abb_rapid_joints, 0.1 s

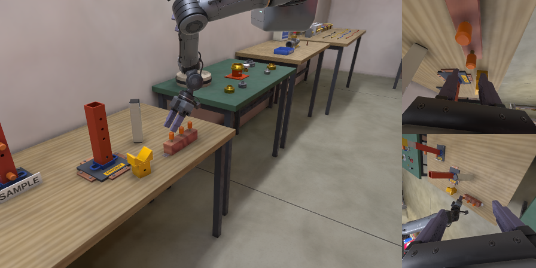R joints 54 74 -34 132 -74 10 -21, 422 -227 480, 31 53 -79, -10 -81 -58, 94. L joints 79 10 -133 96 -67 -45 -143, 451 167 119, 49 31 -82, -53 85 0, 42. Torso joints 518. Base. Camera 391 1250 629, -5 -89 -45, -100 6 1
T_ROB_R: MoveAbsJ [53.7,73.6,-33.7,131.7,-74.1,9.8,-20.6], vmax, fine, tool0;
T_ROB_R: g_MoveTo 94.0;
T_ROB_L: MoveAbsJ [79.5,9.7,-133.0,95.6,-67.4,-44.6,-142.6], vmax, fine, tool0;
T_ROB_L: g_MoveTo 41.9;
Set_torso [518.1];
Set_base [0.0,0.0,0.0];

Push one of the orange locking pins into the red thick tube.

T_ROB_L: MoveAbsJ [77.9,9.5,-134.1,93.1,-63.9,-44.6,-145.3], vmax, fine, tool0;
